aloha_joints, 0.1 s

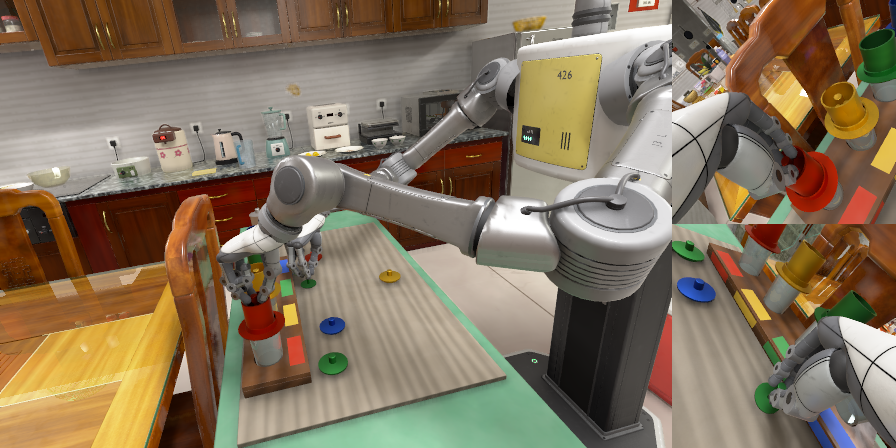R joints 38 33 -45 100 35 -62 23, 691 -100 47, 7 5 -100, 82 56 9, 3, tips 17 39 134, 26 56 136, 7 59 135, -11 46 61. L joints 57 41 -48 87 52 -60 24, 796 164 164, 9 -4 -100, -88 46 -9, 7, tips 17 -39 133, 25 -63 135, 7 -63 134, -11 -47 60. Torso joints 733. Base. Camera 732 712 485, -14 -92 -37, -97 20 -11
[0.992, 0.716, -0.829, 1.522, 0.903, -1.047, 0.414, 0.07, 0.017, -0.039, 0.133, 0.025, -0.063, 0.135, 0.007, -0.063, 0.134, -0.011, -0.047, 0.060, 0.671, 0.576, -0.777, 1.744, 0.616, -1.075, 0.405, 0.03, 0.017, 0.039, 0.134, 0.026, 0.056, 0.136, 0.007, 0.059, 0.135, -0.011, 0.046, 0.061, 0.733, 0.000, 0.000, 0.000]

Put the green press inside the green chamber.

[0.997, 0.719, -0.827, 1.524, 0.908, -1.054, 0.414, 0.16, 0.016, -0.034, 0.134, 0.026, -0.066, 0.136, 0.007, -0.066, 0.135, -0.011, -0.045, 0.066, 0.677, 0.580, -0.774, 1.755, 0.622, -1.088, 0.409, 0.00, 0.017, 0.047, 0.132, 0.025, 0.053, 0.134, 0.007, 0.056, 0.134, -0.012, 0.046, 0.061, 0.733, 0.000, 0.000, 0.000]
